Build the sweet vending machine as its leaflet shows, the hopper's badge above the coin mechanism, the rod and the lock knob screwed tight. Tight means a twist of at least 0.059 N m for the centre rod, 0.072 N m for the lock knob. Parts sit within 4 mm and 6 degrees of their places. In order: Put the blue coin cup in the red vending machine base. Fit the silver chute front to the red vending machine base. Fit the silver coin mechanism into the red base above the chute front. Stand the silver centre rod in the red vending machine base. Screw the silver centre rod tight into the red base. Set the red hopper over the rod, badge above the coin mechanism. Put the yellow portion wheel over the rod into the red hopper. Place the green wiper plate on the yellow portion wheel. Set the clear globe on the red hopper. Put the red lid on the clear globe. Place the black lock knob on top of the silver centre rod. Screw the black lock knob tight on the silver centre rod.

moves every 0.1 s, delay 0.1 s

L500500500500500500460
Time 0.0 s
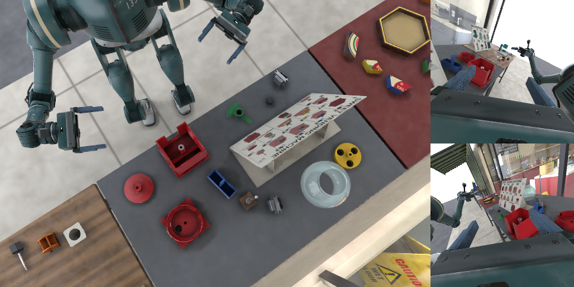C576 R411717318599507514514508401110e330763360 L496714383439506421421483559110e509765474

R500491500 L499508494502500497460
R500477500 L497520484506500491460
R500467500 L495532474510501486460
R500465500 L494539469512502483460
R500474500 L493543467513502481460
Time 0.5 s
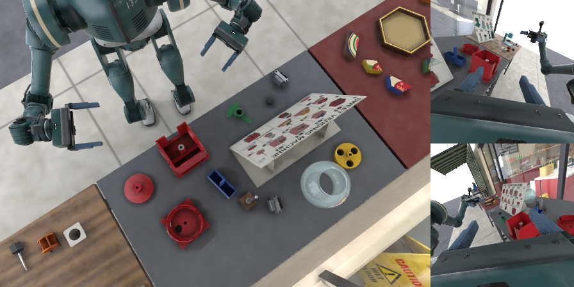C576 R411705318599507514514508401110e330757354 L494726373440526424420490559070e517758472

R500488500 L494544466514502480465
L495538471513502482500
L498529478510502487500
L499518487506501492500
L500508495
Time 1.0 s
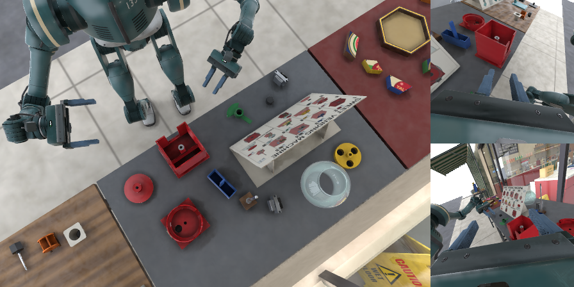C576 R411702318599507514514508401110e330755352 L492743359449555434421499561035e532743463

hold
hold
hold
R500498500 L500498500e501495501
R500493500e502494500 L500493500e501490501
R500486500e502487500 L500487500e501485500
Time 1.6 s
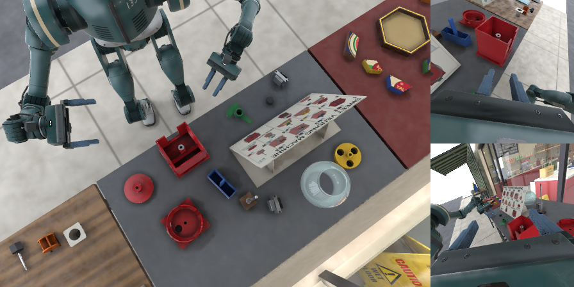C576 R411701318599507514514508401110e331754352 L492742359449556434421500561035e533741463

R500480500e501481499 L500480500e500481500
R500475500e500477498 L500475500e501477499
R500474500e500476498 L500474500e502476499
R500475500e500476498 L500475500e501476499
R500478500e500478500 L500477500e500478500
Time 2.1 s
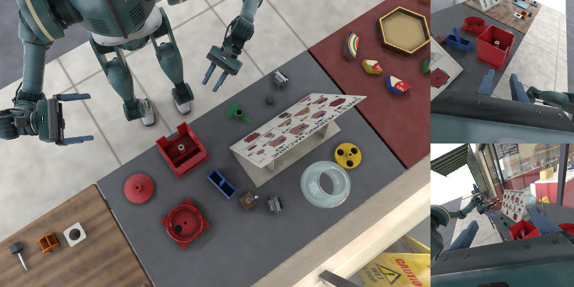C576 R411689318599507514514508401110e331742351 L492731359449556434421500561035e533729463

R500479500e500479501 L500478500e500479500
R500479500e500479501 L500479500e500479500
R500479500e500479501 L500480500e500479500
R500478500e500478500 L500478500e500478500
R500478500e500479500 L500478500e500479500
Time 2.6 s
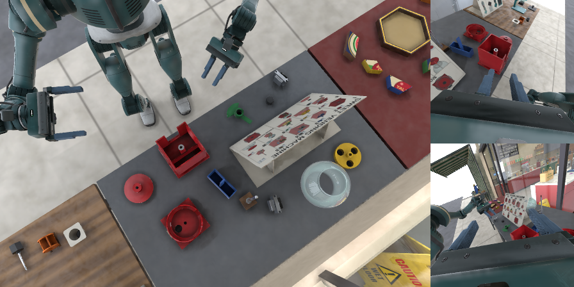C576 R411678318599507514514508401110e331731351 L492719359449556434421500561035e533717463

R500479500e500479500 L500479500e500479500
R500480500e500480501 L500480500e500480500
R500480500e500480501 L500480500e500479500
R500483500e500482502 L500483500e499481501
R500489500e499486504 L500489500e498485502
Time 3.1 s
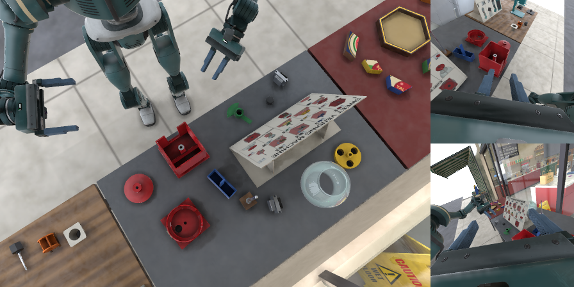C576 R411667318599507514514508401110e331720351 L492708359449556434421500561035e533707463

hold
R500499500
hold
hold
hold
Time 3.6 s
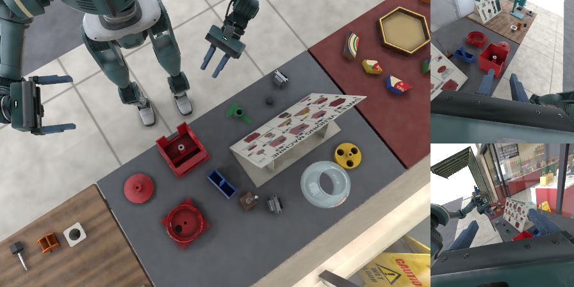C576 R411665318599507514514508401110e331718352 L492706359449556434421500561035e533705463

L500499500 B501501500
B508505497
B520512492
L502501498500500500500 B533520486
B543526482
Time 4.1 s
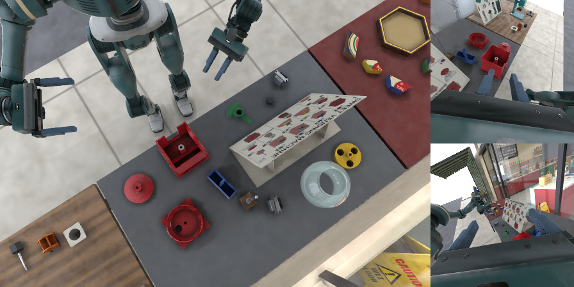C576 R415665313599507512512508401110e336718348 L497706352448556435422500562035e540705455

B550530480
B551531479
B549530480
L500500500 B542526482
B533520486
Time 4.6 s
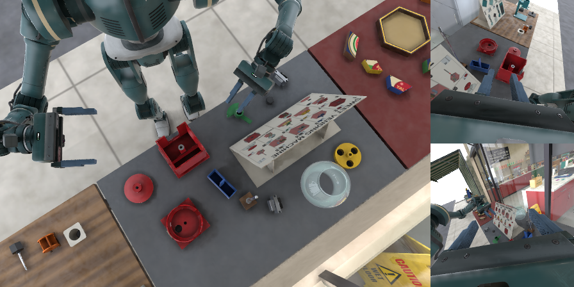C576 R431665292600507504504509400110e352718335 L515706324443555440427500569035e564705426

B520512492
hold
hold
hold
hold
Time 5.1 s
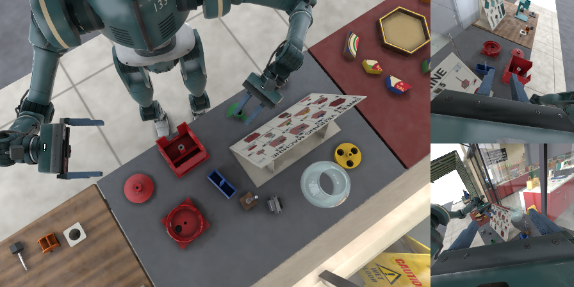C576 R431665290600507504503508400110e355718332 L516706321442555440428500569035e568705421

hold
hold
hold
hold
hold
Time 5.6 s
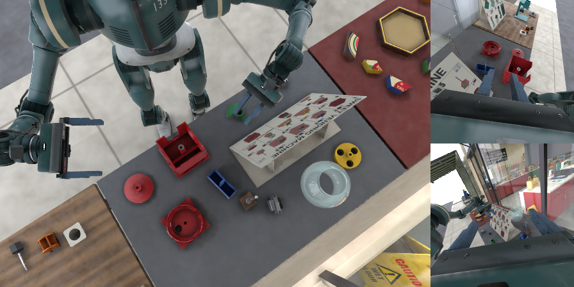C576 R432665289600507504503508400110e355718332 L516706321442555440428500569035e568705421

L497512489505500495500
L494525479511500489500e506495460
L493533470515500485500e496510440
L491538466517500483500e485518429
L490539465518500482500
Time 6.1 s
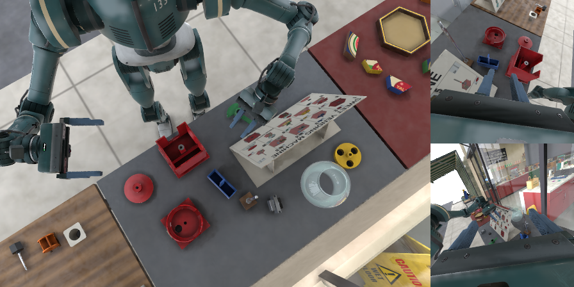C576 R432665289600507504503508400110e355719332 L513721308457579456428500569035e567707398

L490539464519500481500
L491537465518500481500
L492537465518500481500
L492537465518500482500
L492536466518500482500
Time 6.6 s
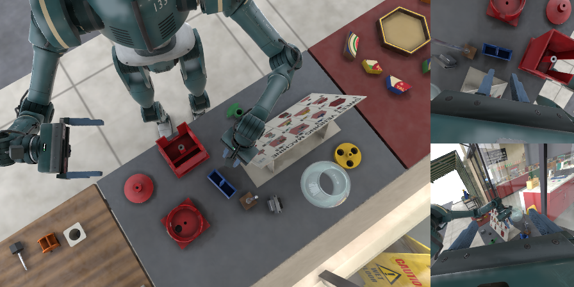C576 R432665289600507504503508400110e355718332 L508739291484597484428499570035e550708364

L493529473514500485500
L495521480510500489500
L498511490505500494500
hold
hold
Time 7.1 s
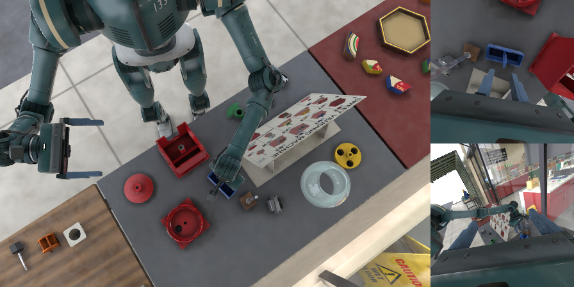C576 R432665289600507504503508400110e355718332 L506748282501600500428500570035e536704350

hold
L495510496500501501500
L490520493
L491524494500501500500
L495521497
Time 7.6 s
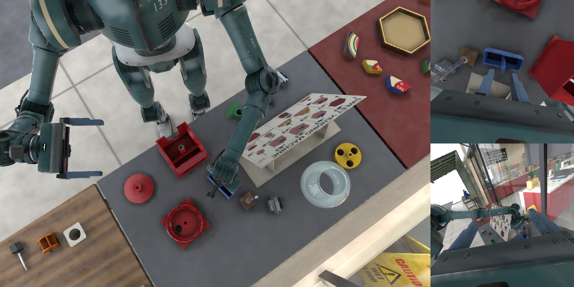C576 R432665289600507504503508400110e355719332 L503756280500600500429500570035e533706349

L498519499
L499518500500501500500
L500511500
hold
hold
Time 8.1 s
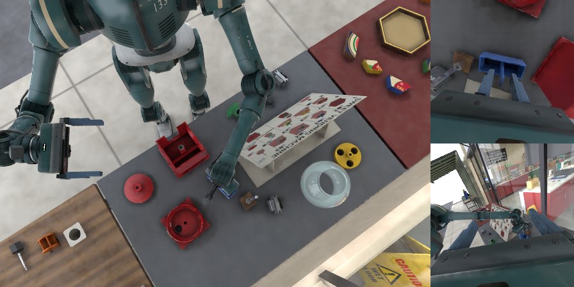C576 R432665289600507504503508400110e355718332 L502762279500600500430500571035e531708349

L501500500500500500465
L500500500
hold
hold
hold
hold
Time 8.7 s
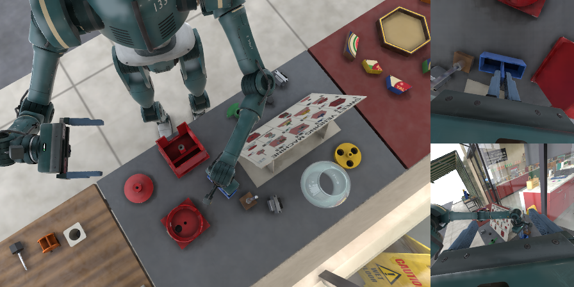C576 R432665289600507504503508400110e355718332 L502762280500600500430500571006e531708349

L500498500
L500490500
L500481500
L500476499
L500478499
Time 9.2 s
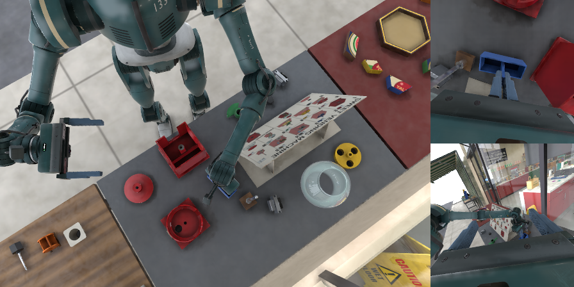C576 R432665289600507504503508400110e355718332 L503757280500600500430500571005e532705349

L500486500
hold
hold
L500500500
L500498500500501500500
L498488501500509500500
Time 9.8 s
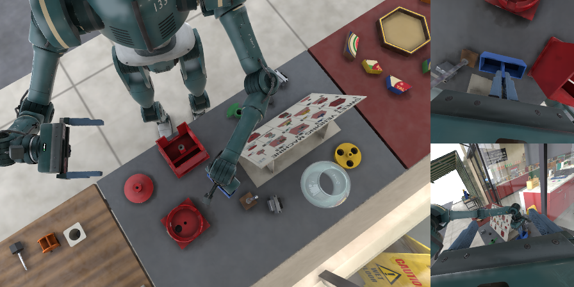C576 R432665289600507504503508400110e355718332 L503752279500600500430500572005e533704348

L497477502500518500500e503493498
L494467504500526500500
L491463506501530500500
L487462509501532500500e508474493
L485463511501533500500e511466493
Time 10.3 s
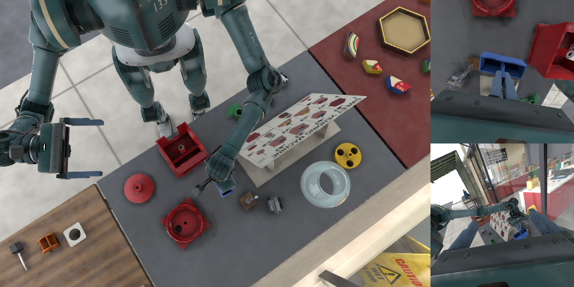C576 R432665289600507504503508400110e355718332 L499737282500600500464500593005e536696346

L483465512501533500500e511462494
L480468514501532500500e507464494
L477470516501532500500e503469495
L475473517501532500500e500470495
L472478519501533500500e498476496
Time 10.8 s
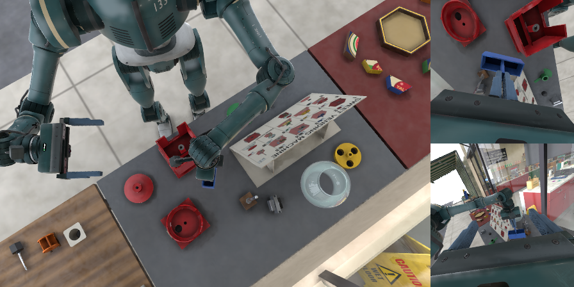C576 R432665289600507504503508400110e355718332 L489720289501600499523500597000e539678343

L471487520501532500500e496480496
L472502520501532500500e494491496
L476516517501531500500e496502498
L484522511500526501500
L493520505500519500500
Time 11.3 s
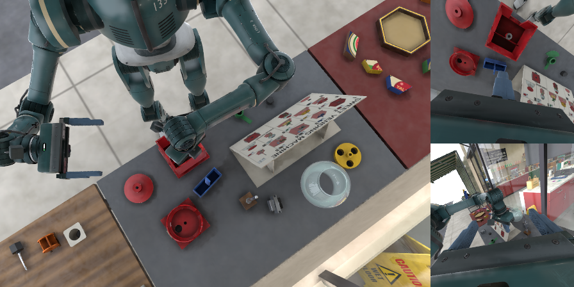C576 R432665289600507504503508400110e355719332 L475720299501600499573500568000e537675341

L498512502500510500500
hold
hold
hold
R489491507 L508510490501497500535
